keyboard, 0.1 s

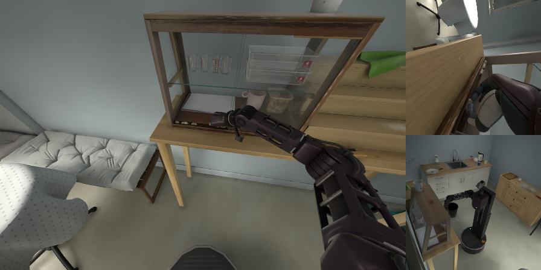R 70 432 497, 9 78 62, -98 -3 17, 2, tips 15 27 90, 16 46 92, 6 37 60, -8 34 53, -18 33 49. Base. Head 0 45. Camera 1456, 0 71 71, 100 0 0

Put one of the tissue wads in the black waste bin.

> a3 r2 x1
